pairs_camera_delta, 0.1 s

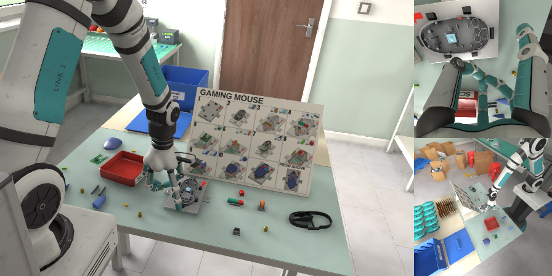R -133 147 946, -8 86 50, -95 9 -30, 5, tips 0 -10 132, 89 -29 145, 6 8 132, -6 8 132, -96 -31 142. Base. Camera 659, 7 -86 -50

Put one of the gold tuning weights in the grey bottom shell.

position x=+37 y=+9 z=-2 rotation rx=+0.5 ry=-7.4 rz=-4.9 grip=-5 thumb thumb_x=+0 thumb_y=+11 thumb_z=-10 index index_x=+0 index_y=+0 index_z=+0 middle middle_x=-7 middle_y=-10 middle_z=-9 ring ring_x=+6 ring_y=-10 ring_z=-10 little little_x=+0 little_y=+0 little_z=+0 | base forward=+0 left=+0 turn_left=+0.0
